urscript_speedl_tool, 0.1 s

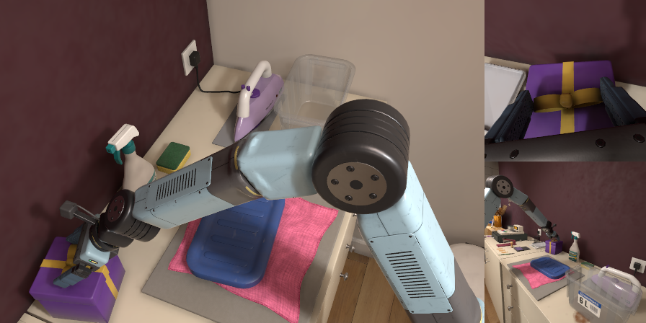R -404 815 489, -77 64 -1, -1 1 100, 90. Camera 968, -4 74 68, 100 5 0

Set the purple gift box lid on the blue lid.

speedl(in_tool([0.008, 0.003, 0.000, 0.00, 0.00, 0.00]), a=5)
rq_move(22)
